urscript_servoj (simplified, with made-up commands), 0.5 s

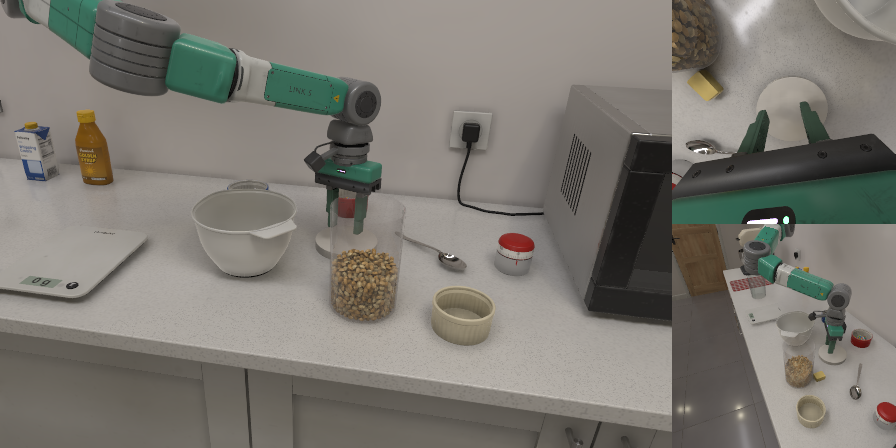R joints 42 80 -104 85 79 -78 -23, 539 -5 60, -1 -6 -100, -93 36 -1, 44. Torso joints 287. Base. Camera 664 -839 471, -15 89 -44, 98 18 3
servoj([0.7286, 1.3943, -1.8236, 1.4897, 1.3753, -1.3536, -0.3933])
rq_move(153)
set_torso([0.287])
set_base([0.000, 0.000, 0.0000])

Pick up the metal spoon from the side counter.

servoj([0.5576, 1.4550, -1.8444, 1.3303, 1.3798, -1.3984, -0.7501])
